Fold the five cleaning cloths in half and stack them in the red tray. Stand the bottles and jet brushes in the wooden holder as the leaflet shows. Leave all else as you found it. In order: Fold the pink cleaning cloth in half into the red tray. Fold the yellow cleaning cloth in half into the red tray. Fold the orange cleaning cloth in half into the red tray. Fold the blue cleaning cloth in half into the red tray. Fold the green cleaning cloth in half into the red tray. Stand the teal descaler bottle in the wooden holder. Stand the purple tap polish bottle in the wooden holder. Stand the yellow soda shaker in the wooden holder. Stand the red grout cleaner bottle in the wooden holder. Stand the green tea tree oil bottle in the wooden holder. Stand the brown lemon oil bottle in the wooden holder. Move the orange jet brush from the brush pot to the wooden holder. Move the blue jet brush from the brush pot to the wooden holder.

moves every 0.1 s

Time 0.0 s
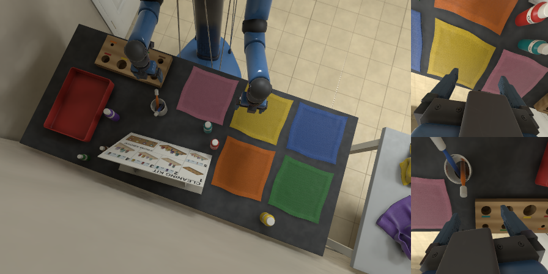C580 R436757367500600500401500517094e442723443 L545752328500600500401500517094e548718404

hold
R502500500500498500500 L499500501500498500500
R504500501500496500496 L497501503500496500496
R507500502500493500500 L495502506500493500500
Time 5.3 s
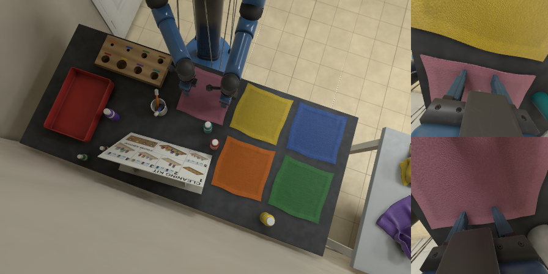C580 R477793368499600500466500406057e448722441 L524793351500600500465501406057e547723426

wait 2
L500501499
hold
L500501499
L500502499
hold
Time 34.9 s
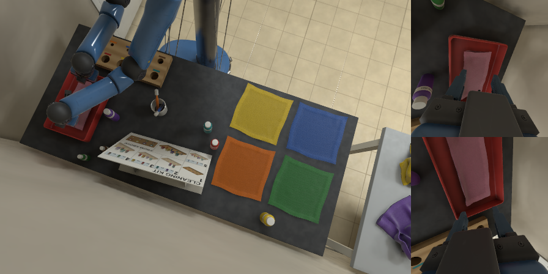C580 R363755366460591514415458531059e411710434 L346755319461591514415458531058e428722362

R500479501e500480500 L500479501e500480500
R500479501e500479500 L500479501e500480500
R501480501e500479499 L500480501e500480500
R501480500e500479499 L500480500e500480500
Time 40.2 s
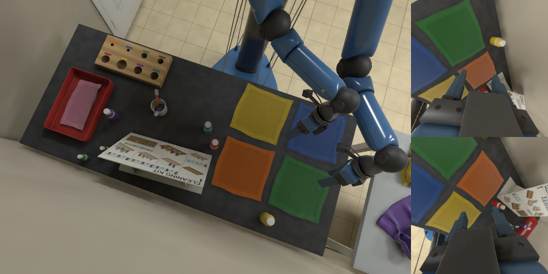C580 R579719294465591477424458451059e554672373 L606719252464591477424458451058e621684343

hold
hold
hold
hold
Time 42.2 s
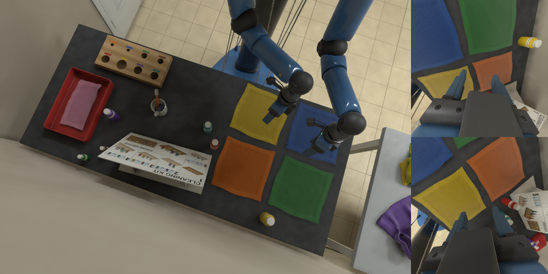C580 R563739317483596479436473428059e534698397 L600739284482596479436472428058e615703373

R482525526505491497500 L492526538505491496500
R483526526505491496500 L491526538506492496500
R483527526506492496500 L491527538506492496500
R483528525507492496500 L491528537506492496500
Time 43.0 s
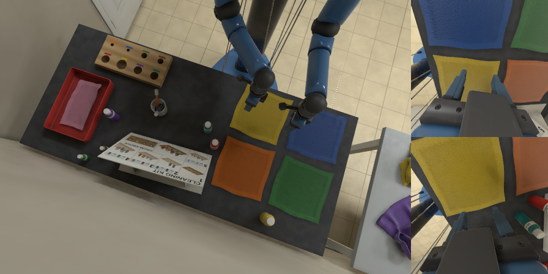C580 R549765339497600494454494411059e519707416 L594765316497600494454494411058e614708397

R491540514504496498500 L494540520504495498500
R493541511503496499500 L496541516503496499500
R495539507 L498539511502498500500
R498534504501499500500 L498534507501499500500
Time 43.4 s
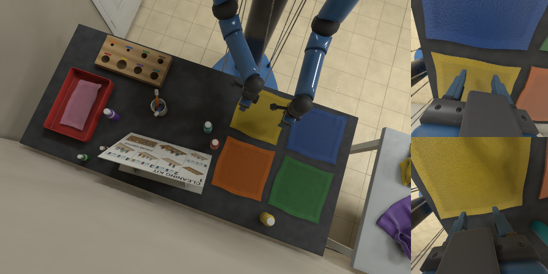C580 R546783344500600499459499409059e518707417 L592783323500600499459499409058e615708398

R499526502 L499526503
R500517500 L500518501
R500508500 L500508500500500500500
hold
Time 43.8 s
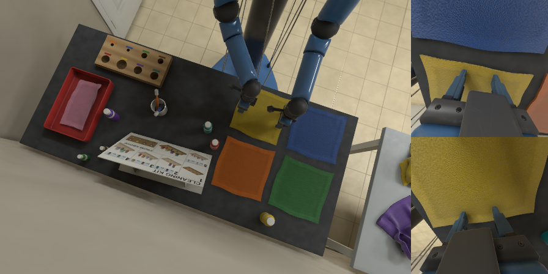C580 R546792344500600500460500409059e519707415 L592792324500600500460500408058e614708397

hold
hold
hold
L500500500
R500501500 L500501500
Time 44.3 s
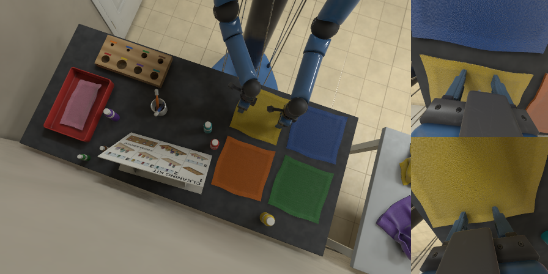C580 R546792344500600500460500409059e519707415 L591792324500600500460500408058e614708397

R500503500 L500502500
R500503500 L500502500
R500502500 L500503500
R500503500 L500503500
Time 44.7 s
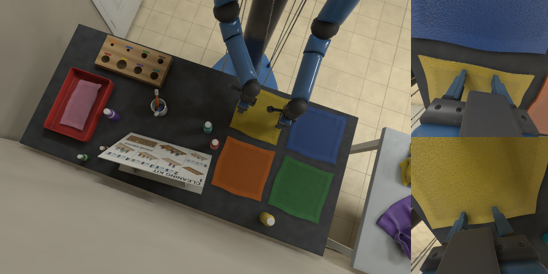C580 R546793344500600500460500409059e519706414 L591793324500600500460500408058e614708396

R500503500 L500502500
R500503500 L500502500
hold
L500502500
R500503500500500499493 L500502500501500500492
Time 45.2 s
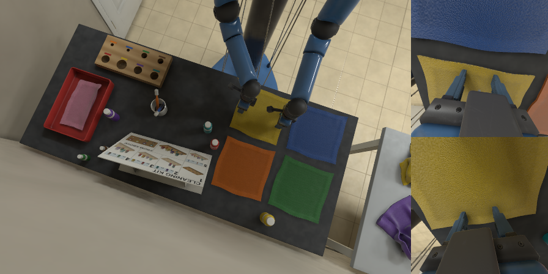C580 R546793344500600500460500409059e519706414 L591793324500600500460500408058e614708396

hold
L500503500500500500500
hold
L500502500500500500504
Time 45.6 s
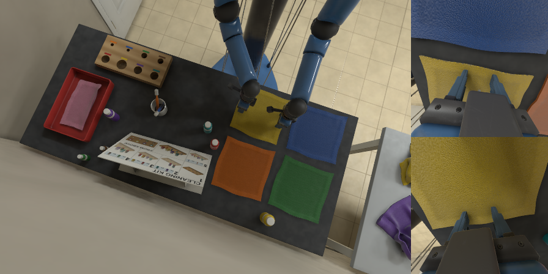C580 R546793344500600500460500409053e519706414 L591793324500600500460500408052e614708396

hold
R500503500500500500491 L500502501500500500493
hold
R500503501 L500503501
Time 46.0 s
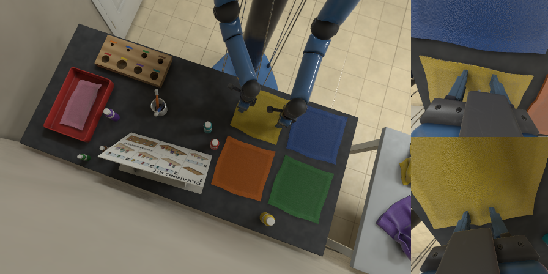C580 R546793344500600500460500409046e519706414 L591793324500600499460500408052e614708396

hold
hold
L501502500
R500503501501500500493 L501502500501500500492
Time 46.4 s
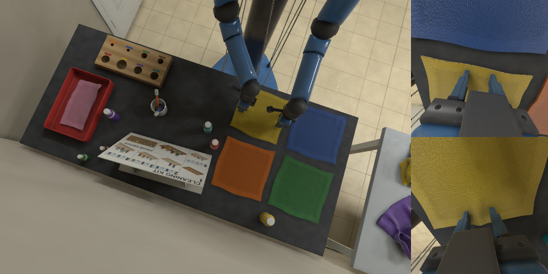C580 R546793344500600499460500409046e519706414 L591793324500600500460500408046e614708396

hold
hold
hold
R500504501500500500491 L500503501500500500492
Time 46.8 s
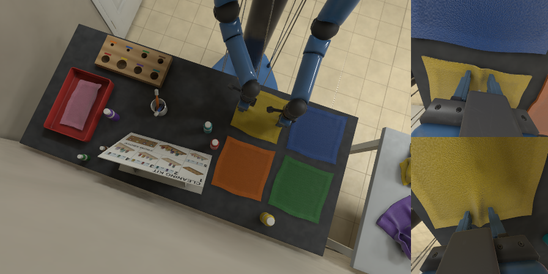C580 R546793344500600500460500409040e519706414 L591793324500600500460500408039e614708395

hold
R500503501
hold
R500503501500500500492 L500503501500500500493
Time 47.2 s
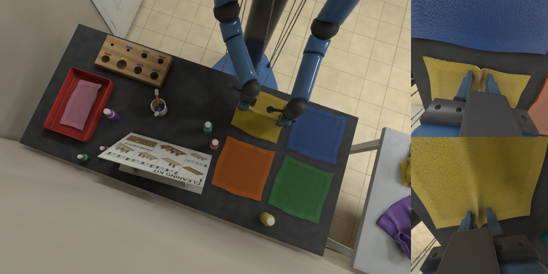C580 R546793344500600500460500408033e519706414 L591793324500600500460500408032e614708396

L500504501
R499504501
L501503501
R499503501501500500492 L501503501501500500491
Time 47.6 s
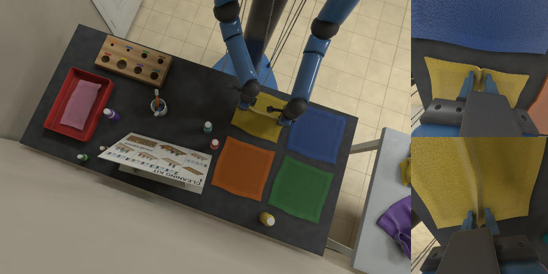C580 R546793344500600499460499408021e519706414 L591793324500600499460500408021e614708396

hold
R499504500
hold
R499504501500500500492 L500503500500500500492
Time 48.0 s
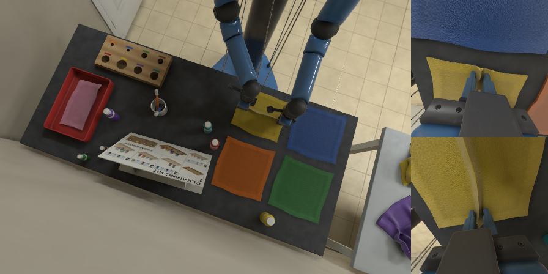C580 R546793344500600500460500408020e519706414 L592793324500600500460500408019e614708396

hold
R499503501 L500504501
hold
R500504500500500500493 L500503501501500500494
R500504500500500500493 L500503501501500500494
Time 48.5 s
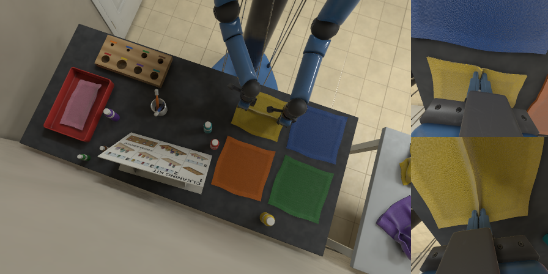C580 R546793344500600499460500408007e519706414 L591793324500600500460500408006e614708396

hold
R499503501 L500503500500500500500
hold
hold
hold
R499504500
hold
hold
hold
R499503500
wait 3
R499504500
hold
hold
R499503500
hold
hold
R499504500
hold
hold
R499503500
hold
hold
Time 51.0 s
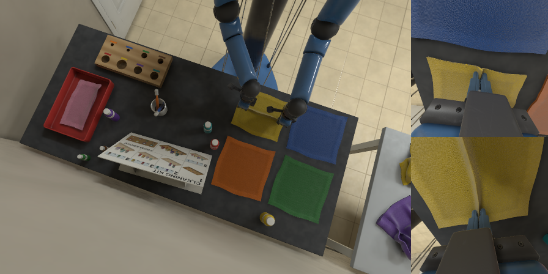C580 R546793344500600499460500409006e519706414 L591793324500600500460500408006e614708396

hold
R499504500
hold
hold
hold
R499503500
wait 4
R499504500
hold
hold
R499503500
hold
hold
R499504500
hold
hold
R499503500
hold
hold
hold
R499504500
hold
hold
hold
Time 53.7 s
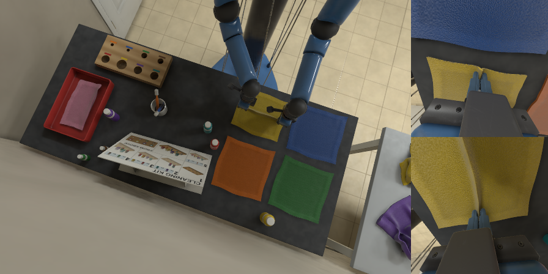C580 R546793344500600499460500409006e519706414 L591793324500600500460500408006e614708396

R499498500 L500498500
R499491500 L500492501
R500484500500500500490 L500484500
R500478501 L500478500
